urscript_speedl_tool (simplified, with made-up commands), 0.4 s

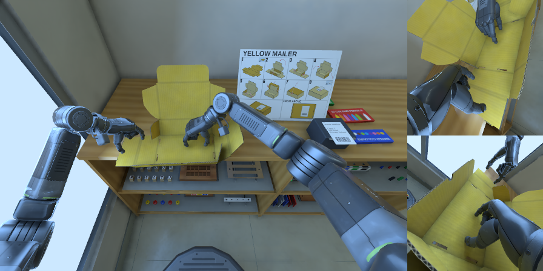R -29 554 437, -1 100 1, -100 -1 -5, 40, tips 16 9 124, 15 85 126, 6 44 71, -9 41 63, -21 39 57. L -270 516 409, 0 100 0, -67 0 -75, 48, tips 15 -4 124, 15 -90 125, 6 -44 74, -9 -40 66, -21 -39 59. Base. Head 0 47. Camera 571, 0 75 66, 100 0 0

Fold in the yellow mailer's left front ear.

right: speedl(in_tool([0.003, 0.001, -0.002, 0.00, 0.00, 0.00]), a=5)
right: rq_move(129)
right: set_thumb([0.000, 0.000, 0.000])
right: set_index([0.000, 0.000, 0.000])
right: set_middle([0.000, 0.000, 0.000])
right: set_ring([-0.002, -0.001, 0.003])
right: set_little([0.000, 0.000, 0.000])
left: speedl(in_tool([0.005, 0.087, 0.021, 0.01, 0.00, -0.08]), a=5)
left: rq_move(127)
left: set_thumb([0.000, 0.000, 0.000])
left: set_index([0.000, 0.000, 0.000])
left: set_middle([0.000, 0.000, 0.000])
left: set_ring([0.000, 0.000, 0.000])
left: set_little([0.000, 0.000, 0.000])
set_base([0.000, 0.000, 0.000])
set_head([0.00, 0.00])
